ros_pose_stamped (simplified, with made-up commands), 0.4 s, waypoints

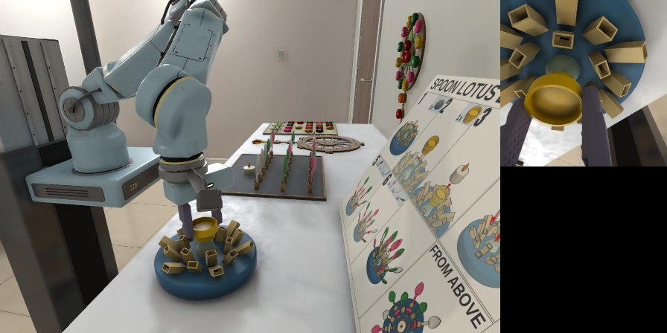R 482 -320 81, 1 0 -100, -58 -82 0, 44. Camera 663 -674 315, -21 92 -33, 98 21 -4
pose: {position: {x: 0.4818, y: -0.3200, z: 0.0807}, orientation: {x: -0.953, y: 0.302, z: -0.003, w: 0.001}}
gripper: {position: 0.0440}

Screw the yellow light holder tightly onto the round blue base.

pose: {position: {x: 0.4764, y: -0.3157, z: 0.0746}, orientation: {x: -0.889, y: 0.457, z: 0.001, w: -0.002}}
gripper: {position: 0.0365}
